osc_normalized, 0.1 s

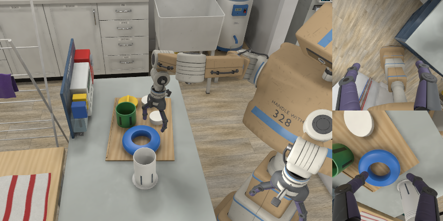R 282 -511 1009, 15 0 -99, 0 100 0, 89, tips 0 -53 146, 0 53 147. L 402 77 1170, 0 0 -100, 0 -100 0, 126, tips 0 75 146, 0 -74 147. Base. Camera 933 108 1911, -56 -48 -68, -67 74 4

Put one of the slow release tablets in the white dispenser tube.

[-0.131, -0.090, -0.070, 0.000, 0.042, 0.001, -0.43, 0.000, 0.000, 0.000, 0.000, 0.000, 0.000, 0.000, 0.000, 0.000, 0.000, 0.000, 0.000, -1.00, 0.000, 0.000, 0.000, 0.000, 0.000, 0.000, 0.000, 0.000, 0.000]
